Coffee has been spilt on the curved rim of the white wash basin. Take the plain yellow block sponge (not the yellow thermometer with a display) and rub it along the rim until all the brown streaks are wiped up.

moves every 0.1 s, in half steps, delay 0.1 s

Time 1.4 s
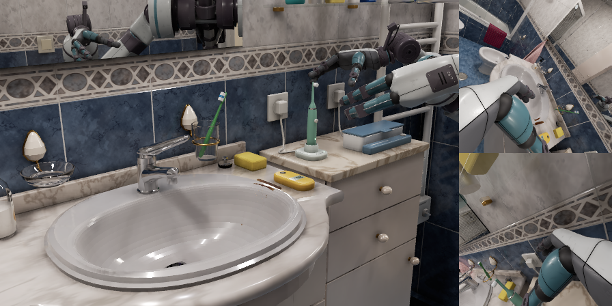C517 R577562634436549440430495571119t521486652i530630654m506630655e720609670 L569544477473533590589473536119t521513652i530370654m506370654e688597404

hold
L495502513496500499500t500497501i500503501m500504500
L486506532490498498500t500496501i500505501m500505500
L474512553486498497500t500496501m500505500
L466516572483496496500t500495501i500505500m500505500
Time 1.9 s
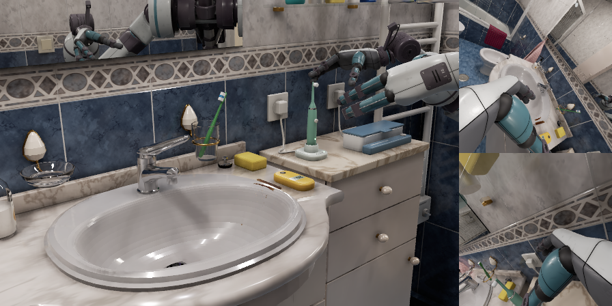C517 R578562634436549441430495571119t521486652i530630654m506630655e720609670 L566545483473539588589474538114t522510653i530376655m506375654e682593401

L461518583481496495500t500495501i500502500m500501500
L457518588481496495500t500484503i500509502m500505501e397448484
L457520588483498496500t500499500i500501500m500502500e393444490
L460520585483498496500t500494501i500505501m500504500e391466514
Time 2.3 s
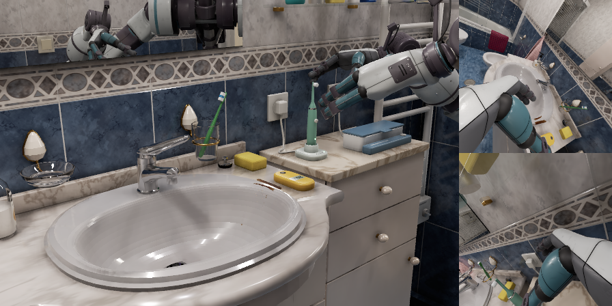C517 R577562634436549441430495571119t521486652i530630654m506630655e719609670 L558550500473551582587477544098t522499655i530382656m506379655e662583398

L461520583483496496500t500507498i500496499m500500499e389496547
L457518590483496496500t500501500i500500499m500501500e383514574
L455520598483496496500t500505499i500497499m500498500e379518589
L452524599481496495500t500502499m500499500
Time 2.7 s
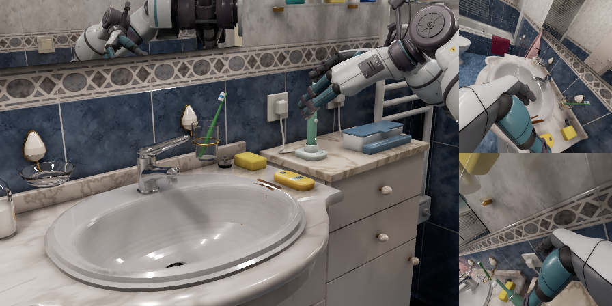C517 R577562633436549441430495571119t521486652i530630654m506630655e719609670 L549555518472561574585480549103t521503654i530381655m506380654e638584412

L452522599481496495500
L452520599481498495500
L454522600481496495500
L455526598481496495500e417488603
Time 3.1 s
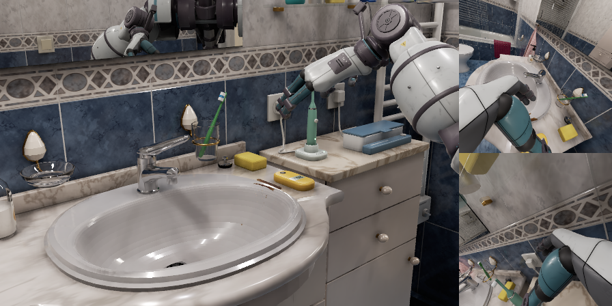C517 R577562634436549441430495571119t521486652i530630654m506630655e719609670 L539560538473572564583483553106t521505653i530379655m506379654e617585434

L455528598481496495500
L453532596480496497500
L454538594480496497500
L453546589481496495500e452484593
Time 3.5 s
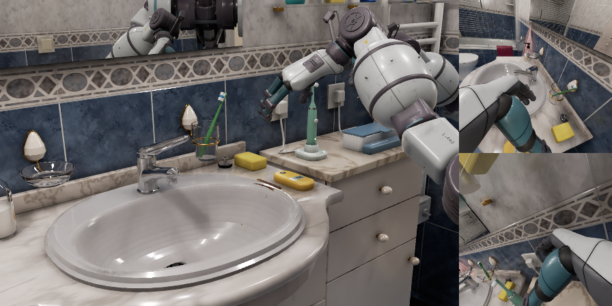C517 R577562634436549441430495571119t521486652i530630654m506630655e719609670 L530567558474581552581489557106t521505653i530379655m506379654e603582455

L454554585481496495500e460482587
L456564578481496495500
L460572570481498495500
L466572555483496496500
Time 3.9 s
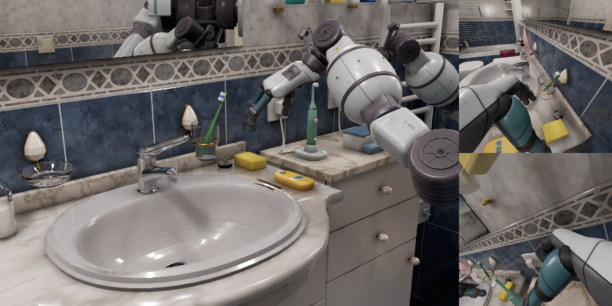C517 R577562634436549441430495571119t521486652i530630654m506630655e719609670 L521580574477589539579494561106t521505653i530379655m506379654e596580473

L473566543482496498500
L481552528484496498500e490492539
L487538517486498497500
L492520506492498498500
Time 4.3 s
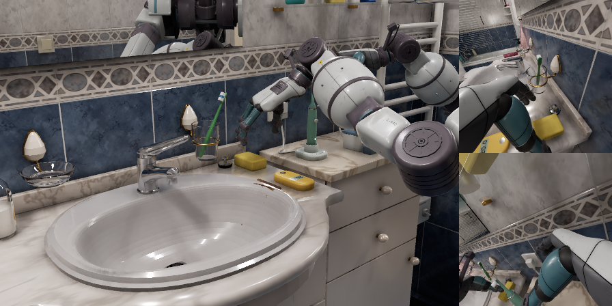C517 R577562634436549441430495571119t521486652i530630654m506630655e719609670 L517591580478594528578499563106t521505653i530379655m506379654e594578483

hold
L500500498500500500500
hold
L500502500t500498500i500501500m500502500
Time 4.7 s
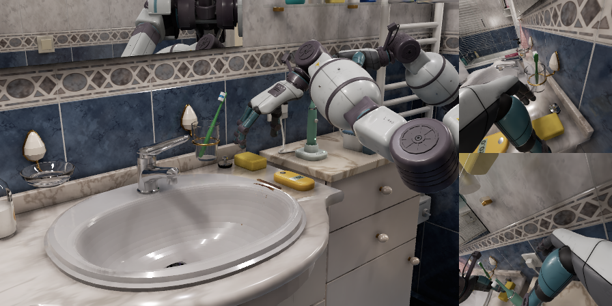C517 R577562634436549440430495571119t521486652i530630654m506630655e720609670 L516592580479594526578500563106t521505653i530379655m506379654e594578484

L496518507t500494500i500505500m500505500
L490536514500502500500t500491500i500508500m500509500
L489548518t500490500i500510500m500510500
L487550517t500490500i500510500m500511500
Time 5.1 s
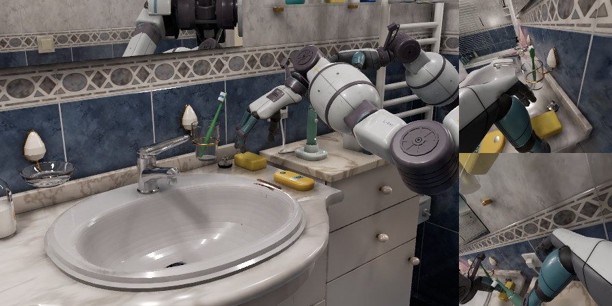C517 R577562634436549440430495571119t521486652i530630654m506630655e720609670 L515598583479594527578500562089t522496653i530387655m506388654e595580485

L488546514t500489500i500511500m500511500e506512510
L489540510t500489500i500511500m500511500e505508505
L494528509t500490500i500511500m500511500e503506505
L497518505t500490500i500511500m500511500e503504503
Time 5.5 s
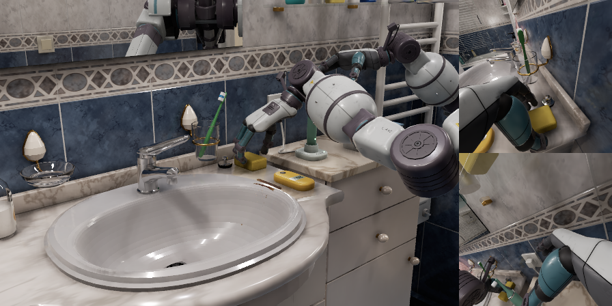C517 R577562634436549440430495571119t521486652i530630654m506630655e719609670 L513607585479594526578500562062t522483653i530401655m506401654e596582487

Lt500491500i500511500m500511500
Lt500491500i500505500m500505500
Lt500498500i500505500m500505500
Lt500497500
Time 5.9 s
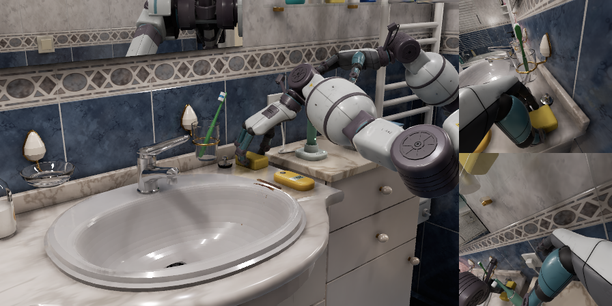C517 R577562634436549440430495571119t521486652i530630654m506630655e720609670 L513607585479594527578500562044t522474653i530410655m506411655e597582487

Lt500500499i500502500m500501500
Lt501485497i500509498m500504499
Lt502473493i500517495m500509497
Lt502472493i500518495m500510497
